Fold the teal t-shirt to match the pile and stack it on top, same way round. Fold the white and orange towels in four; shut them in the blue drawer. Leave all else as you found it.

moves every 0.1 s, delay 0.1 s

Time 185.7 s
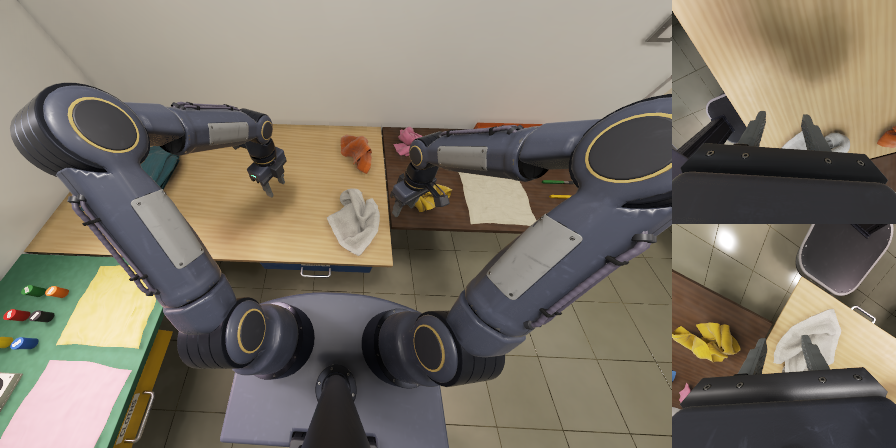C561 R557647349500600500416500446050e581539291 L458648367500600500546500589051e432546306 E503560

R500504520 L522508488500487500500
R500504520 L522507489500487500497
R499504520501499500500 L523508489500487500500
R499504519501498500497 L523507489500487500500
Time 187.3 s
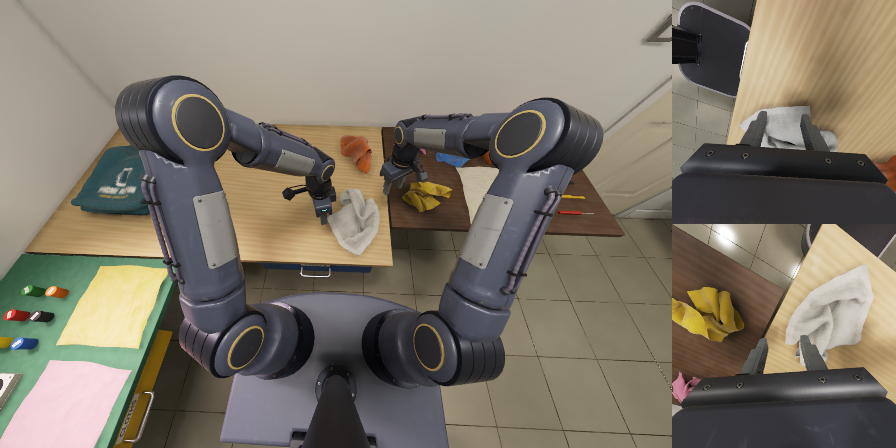C561 R554657375500600499414500449047e575554313 L495662350500600500474500597048e458545311 E503560

R495509509501507500500 L522508489500488500500
R495509509500507500500 L522508488500487500500
R494510508500506500500 L523508489500487500500
R493510508500506500500 L522507489501487500500
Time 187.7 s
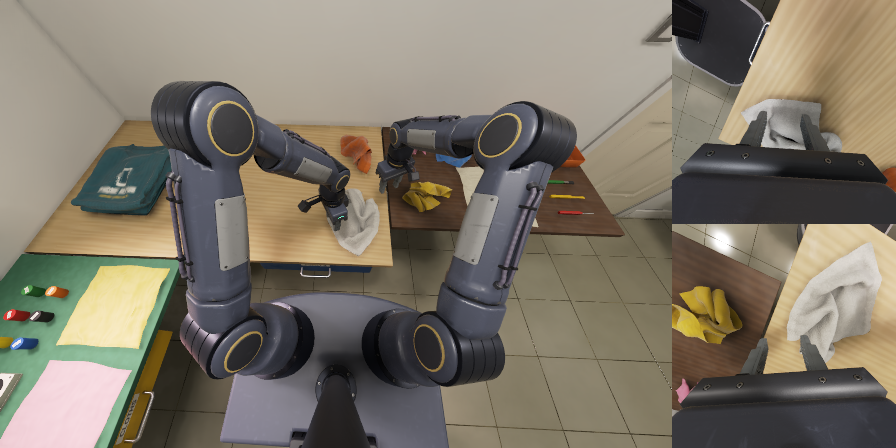C561 R552661379500600500410500457047e572557317 L504665346500600500457500590048e466546311 E503560

R493510507500506500500 L522507489501488500500
R493510506500506500500 L522507489500488500500
R492511506501506500500 L522508489500487500500
R492511505501506500500 L521508489500487500497
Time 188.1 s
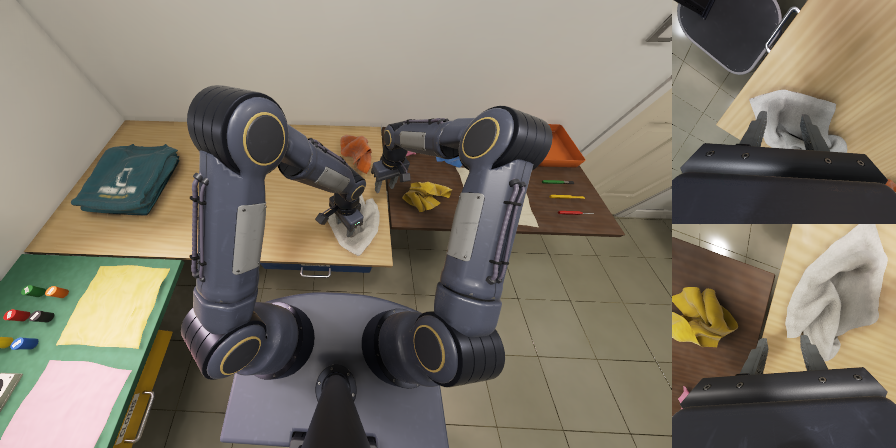C561 R549666382500600499406500465047e569561321 L514668342499600500441500581048e476547310 E503560

R492512505500506500500 L522508489500487499500
R492512504500506500500 L522507489500488499500
R491512503500506499500 L521508489500488500500
R491511501500506499500 L521507490500488500500
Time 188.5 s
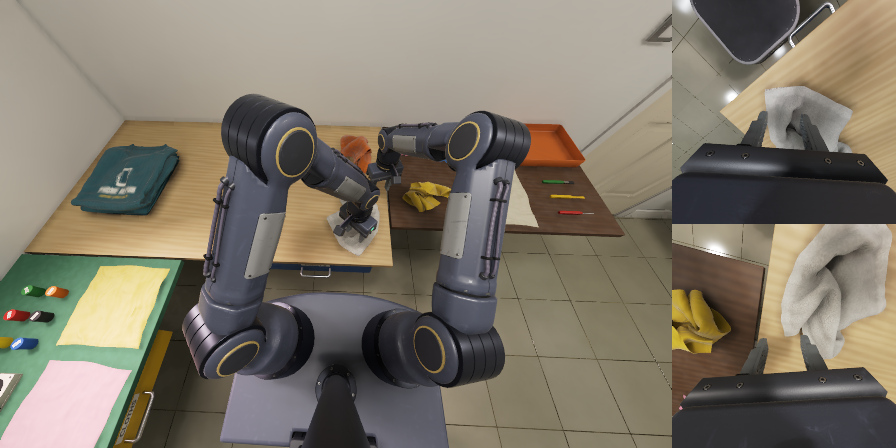C561 R545671385500600500404500473047e566565324 L523672338500600500427500569045e485550309 E503560

R494507501501504500500 L513504493500492500500
hold
hold
hold
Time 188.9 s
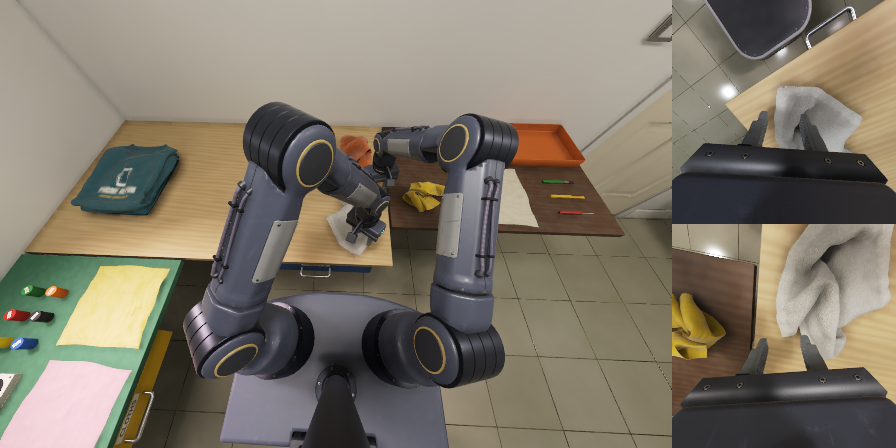C561 R544674385500600500402500478047e564567326 L527674336499600500421500561045e491551307 E503560

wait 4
L499500499
hold
hold
hold
R499507499499499500497 L499508499
R500514499499498501496 L498517499501501501500
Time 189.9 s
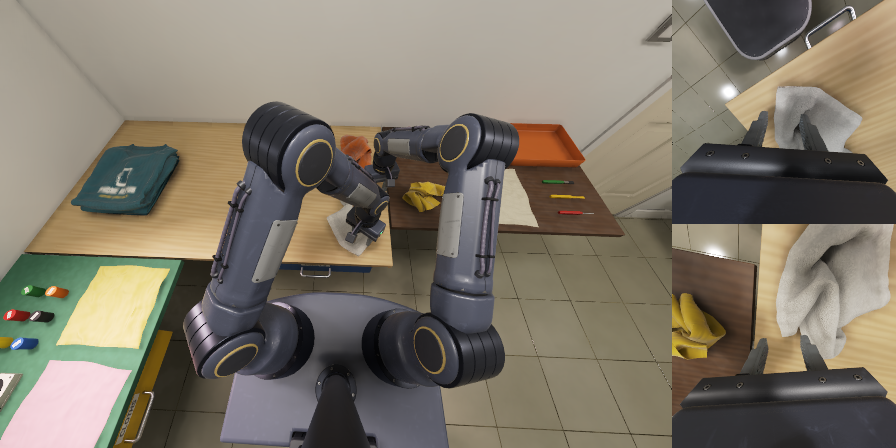C561 R544674385500600500402500478047e564567326 L527674336500600500421500562045e491551307 E503560

R500518500500498501500 L498521499
R500516501500498501500 L499518498501501501497
R499516500500497501500 L499517498
R500515500500497501496 L499517498501501501496
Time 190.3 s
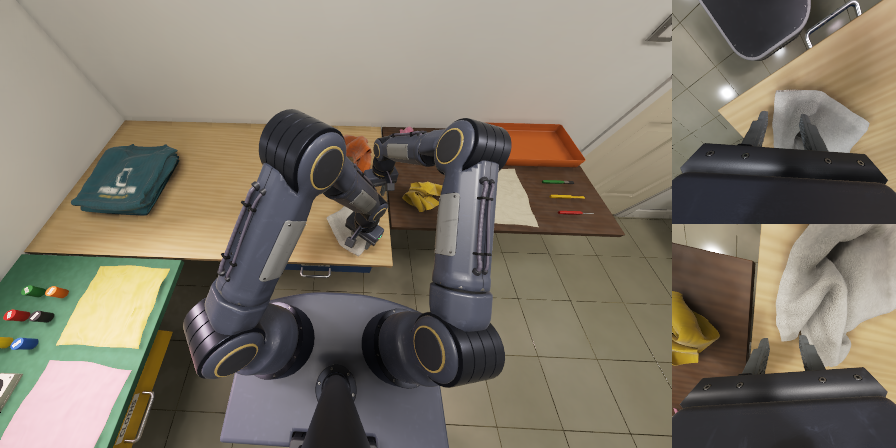C561 R544680385499600499403499475043e564571328 L527681335498600501422498563045e495556309 E503560

R500514500500497501500 L499516498
R500514499500498502500 L499515498501501501500
R500513499500498502500 L499513499
R500512499500498501500 L499512499501501501500
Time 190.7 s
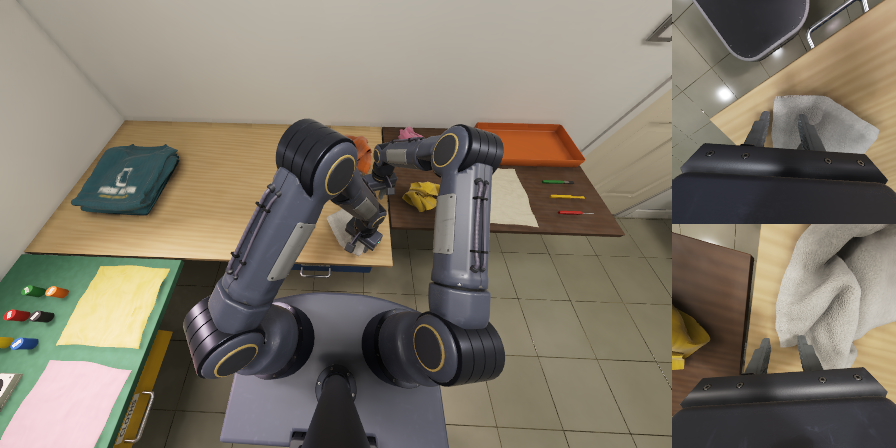C561 R544687386497600499404497471039e565576330 L527688335497600502423497563041e499560311 E503560

R499511500 L499510499501500500500
R499511500 L500509499
R499510499 L499508499
R500510499 L500508499
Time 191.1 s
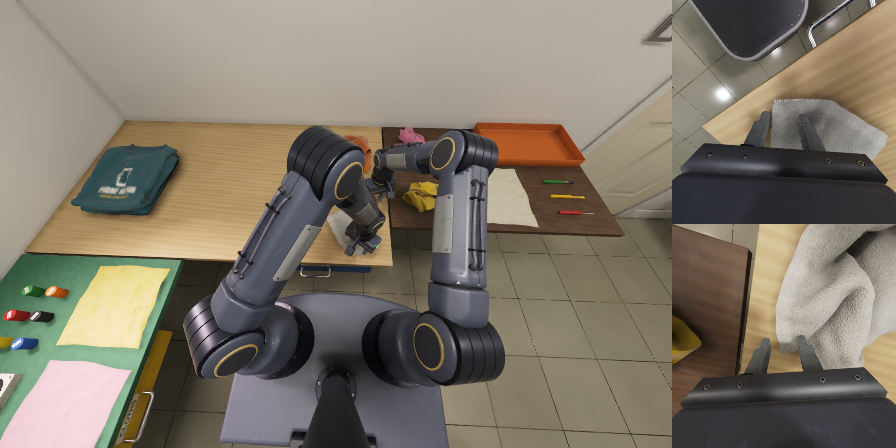C561 R544692386496600499405496470039e565580332 L527693335497600503423496564041e502564312 E503560

R500508499 L499507499
R500508499 L499505499500500500497
R500505499 L499503500
hold
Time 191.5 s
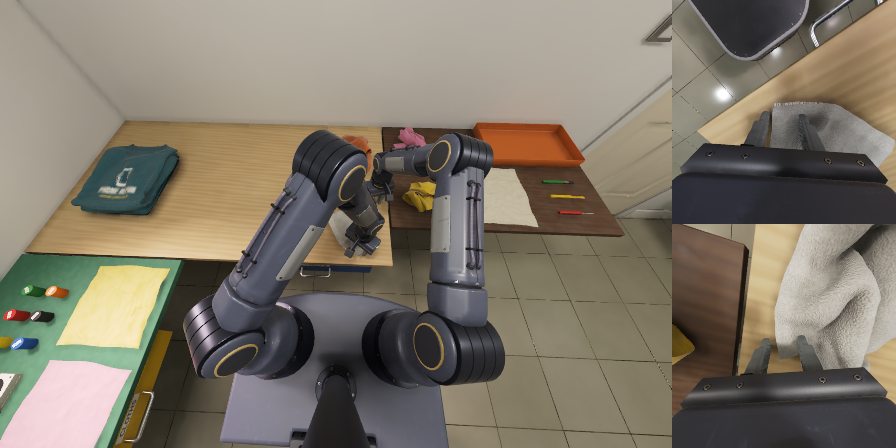C561 R544695386496600499405495470039e565582333 L527696335497600503423496564041e503566312 E503560

hold
hold
hold
R500504499500500499496 L499502499500500500497
R499504498500500499493 L499502500500500500495
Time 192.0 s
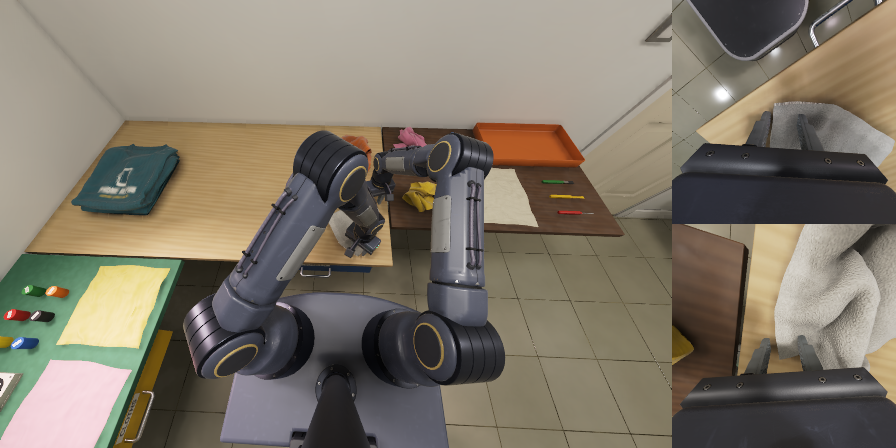C561 R544695386495600499405495470039e566582334 L527696335496600503423495564038e504566313 E503560

R498504498 L499502500
R499503498501500499496 L498502500499500499497
R499503498
R499503498500500498496 L498502500500500499497
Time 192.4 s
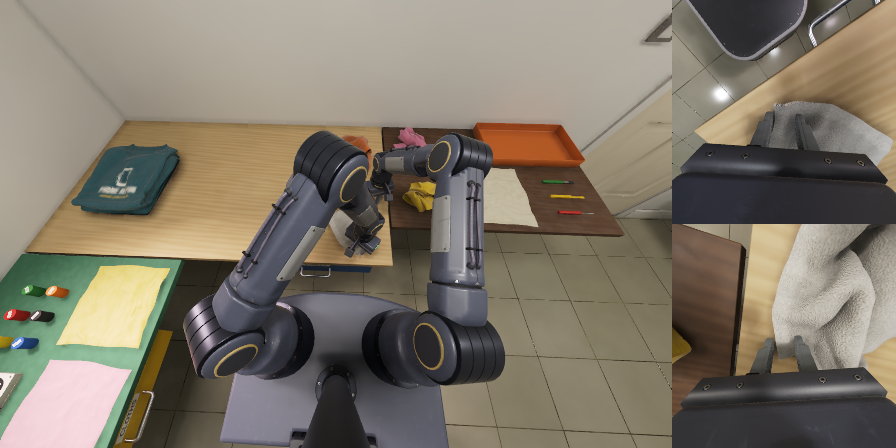C561 R543695386495600498405494469029e566582334 L526696336496600503423495563030e504566313 E503560

R498503498
R499503498500500499497 L498502500500500500496
R498503498 L497502501
R498503498500500499497 L498502500499500500497
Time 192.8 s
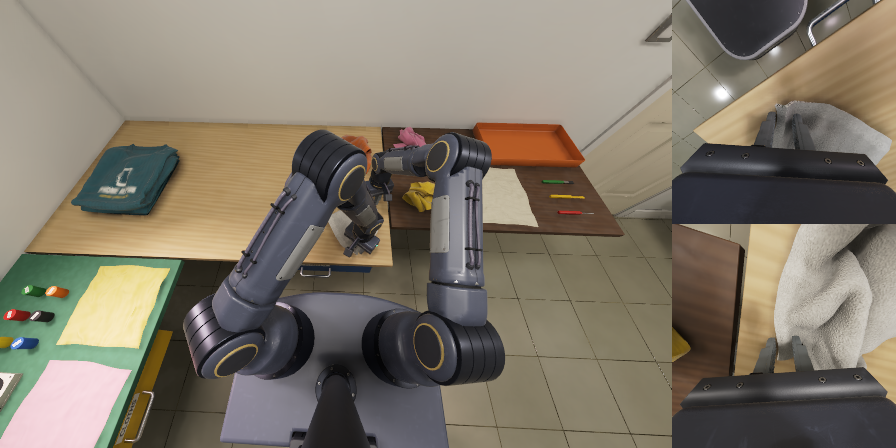C561 R543695386495600498405495469023e565582333 L526696336496600503423495563023e503566313 E503560

L497502501
R498503498500500499497 L498502500500500500497
L497502501
R498503498501500500497 L498502500500500499497
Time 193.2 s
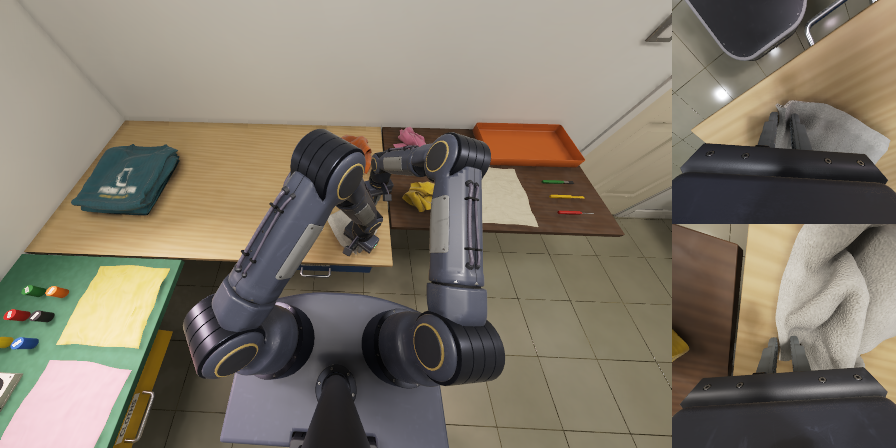C561 R542695386496600498405495469018e564582333 L525696336496600503423495563018e503566313 E503560

R497503497 L497502501
R497503497500500499493 L498502500499500500493
R497503497500500499493 L497502501500500500493
R498503498
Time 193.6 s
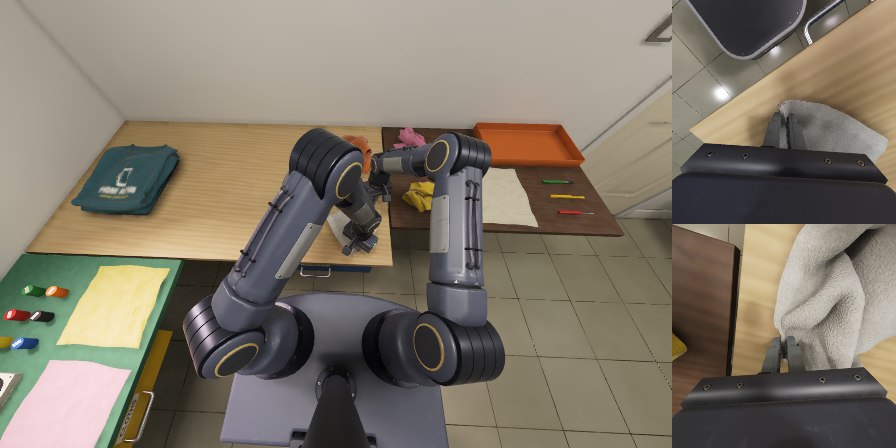C561 R541695385495600499405495469007e564582333 L525695337496600503423495563007e502566314 E503560

L498502500
R497503498 L497502500
L497502501
R497503497
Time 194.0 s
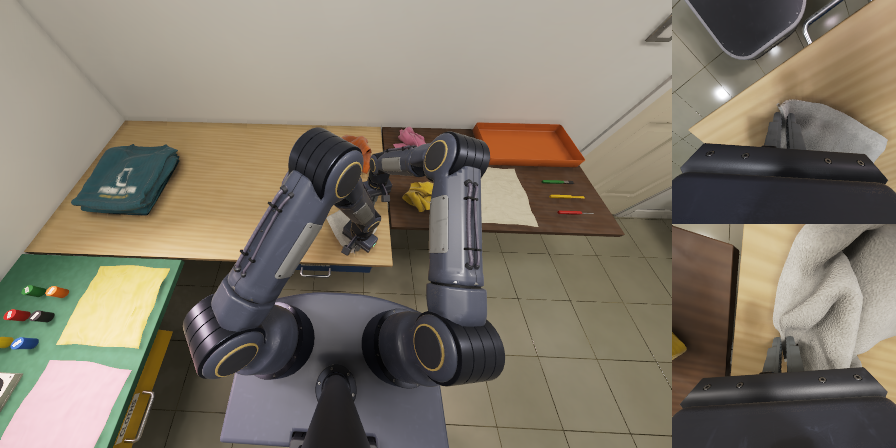C561 R541695385496600499405496469007e563581333 L524695337497600503423495563007e502565314 E503560

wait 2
R499503498
hold
R499502498500501500500 L498501500
R497494499500505500500 L498493500499499500500
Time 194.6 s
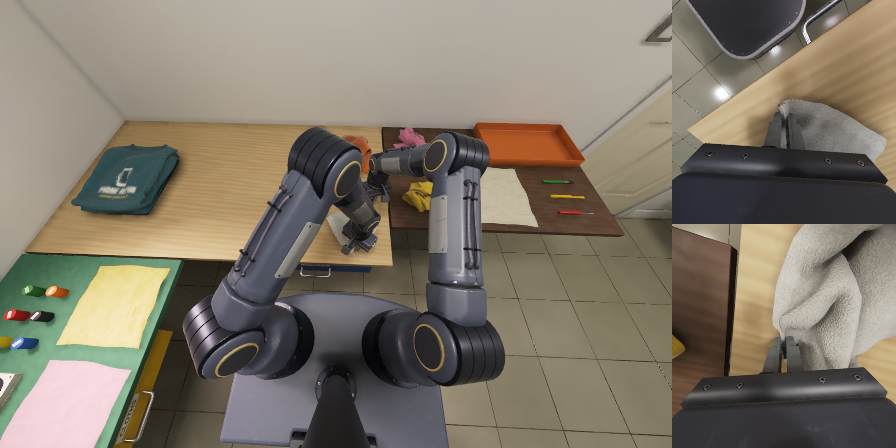C561 R540695385496600499405496469007e563581333 L524695337497600503423495563007e501565314 E503560

R496486500500509499500 L497485500499497500500
R495479501500511499500 L497478499500496499500
R495477501500512499500 L497477498500497499500
R496476501500512499500 L496476499500497500500
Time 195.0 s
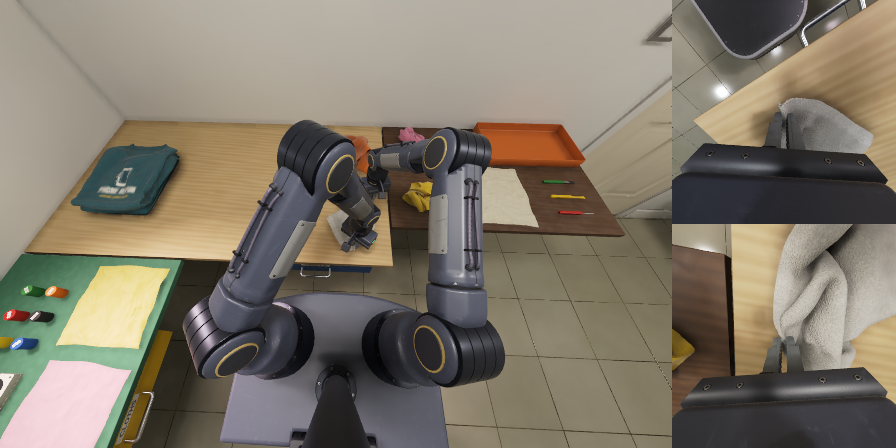C561 R539687385497600500401497484007e561576331 L523688337497600502420497560006e497560312 E503560

R496478501500512499500 L496478500499496500500
R497477501500512499500 L495478500499496500500
R497478501500512500500 L494478500500496499500
R498478501500512500495 L493478500500497499500
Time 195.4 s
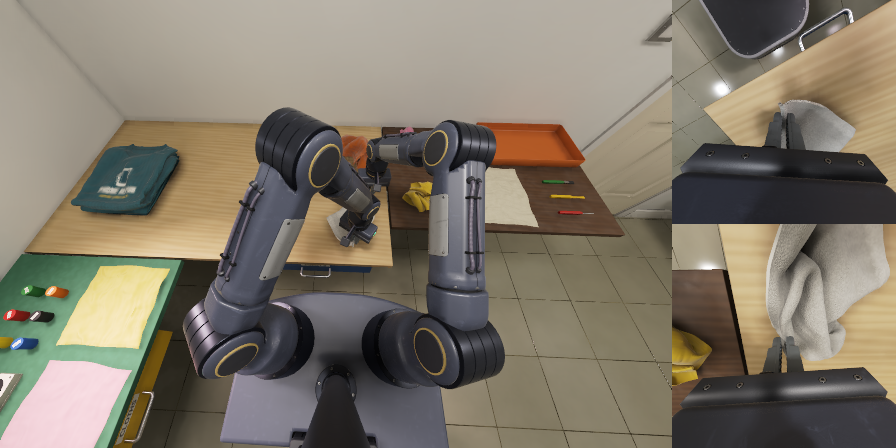C561 R538680386498600500400498499007e559572329 L521680337497600501417497556006e494555310 E503560

R498479500499512499500 L493478500500497499500
R497478500500512499500 L493478501499496500500
R498478500500512499500 L492478501500496500500
R499478500500511499500 L492479501500496500500
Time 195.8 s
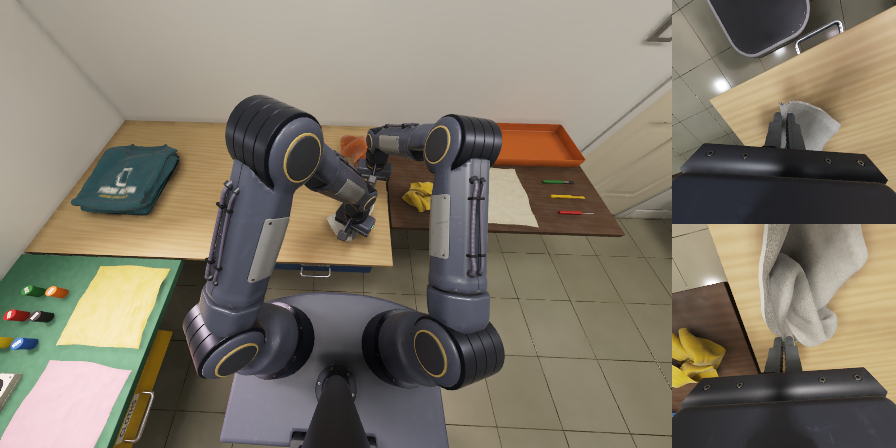C561 R537671386498600500401498516004e557567326 L519671338498600501415498552006e488549306 E503560

R498479500500511499500 L492479500500496499500
R498479500500512499500 L491479501499496499500
R499479500500512499500 L490479501499497500500
R500480499500512500500 L491480501500497500500
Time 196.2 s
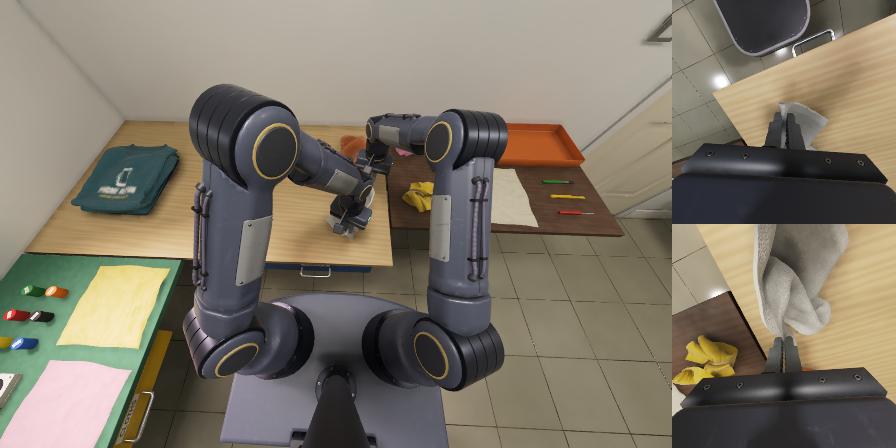C561 R537662387500600500405500532004e556562323 L515662339499600500412499547006e481544303 E503560

R500480499500512500500 L491480501500497500500
R500479499500512499500 L490479501500502500500
R500479499500511499500 L489478503500507500500
R500478498500511500500 L486479505500510500500
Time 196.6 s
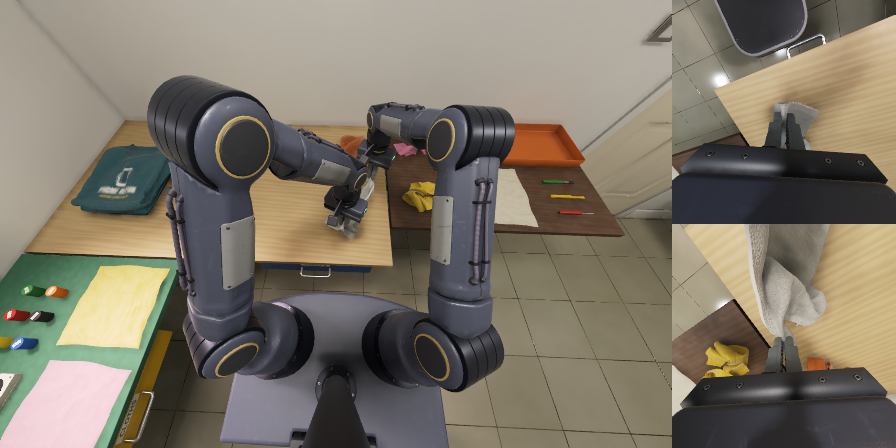C561 R536653387500600500413500549004e554558319 L511653340500600500413499549006e473539299 E503560

R502478498500511500500 L484479507500511500500
R502478498500510500500 L483479508500511500500
R502479498500510500500 L483479509500510500500
R502480498500511500500 L482479510500511500500
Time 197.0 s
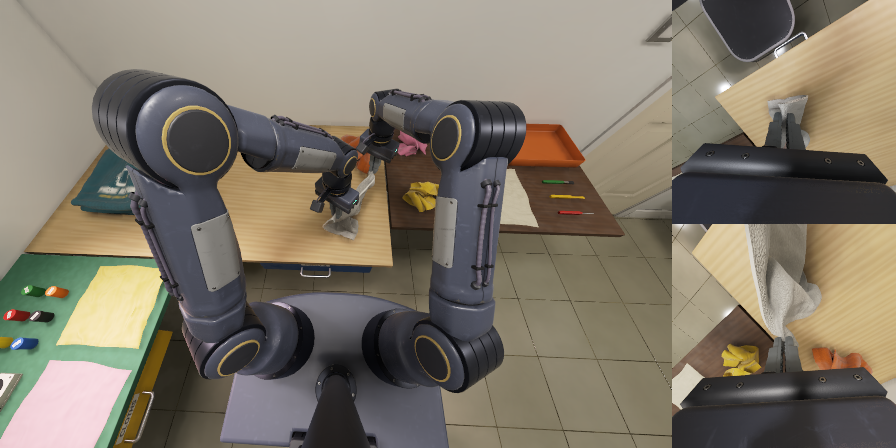C561 R537645387500600500420500560004e554555317 L505645343500600500420500561006e466537297 E503560

R502481497500511500500 L483481510500511500500
R501482497500511500500 L483483511500511500500
R501484497500511500500 L484485510500510500500
R501485497500511500500 L484485511500511500500
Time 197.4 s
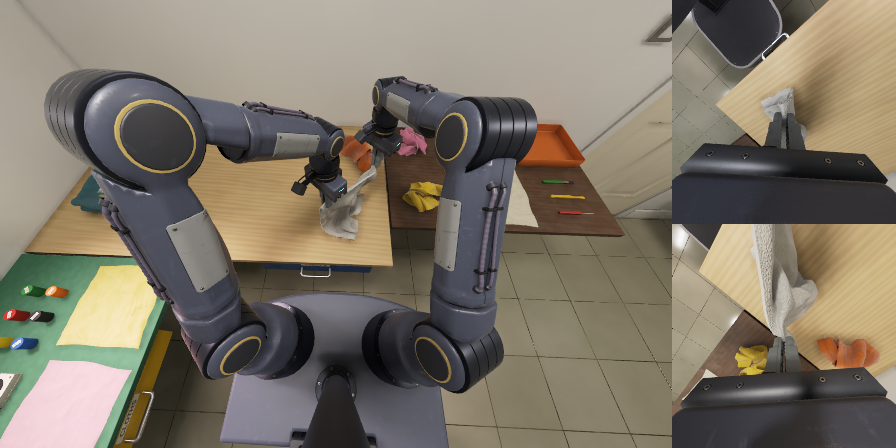C561 R538638386500600500430500572003e554552314 L498638347500600500431500572006e459535296 E503560

R501486496500512500500 L486486511500511500500
R500487494500512500500 L486487510500512501500
R501488493500511500500 L486488511500512501500
R501488492500511500500 L487488512500511500500
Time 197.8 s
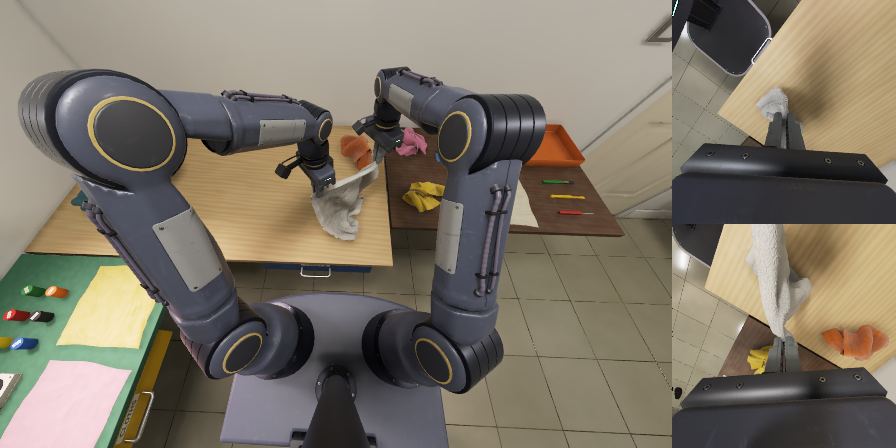C561 R538632384500600500443500582003e554549312 L492632352500600500443500582006e454535295 E503560

R500489492500512500500 L488489512500511500500
R500490491500512500500 L488490512500512500500
R500491490500512500500 L489492511500512500500
R500492490500512500500 L489493511501511500500
